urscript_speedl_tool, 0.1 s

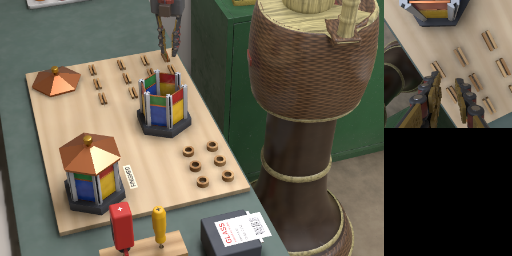R -70 1048 1615, 0 100 -1, -98 1 18, 22. Base. Camera 2111, 0 65 76, 100 0 0

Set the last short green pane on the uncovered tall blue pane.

speedl(in_tool([-0.206, 0.053, 0.077, -0.04, -0.06, -0.56]), a=5)
rq_move(212)
set_base([0.000, 0.000, 0.00])
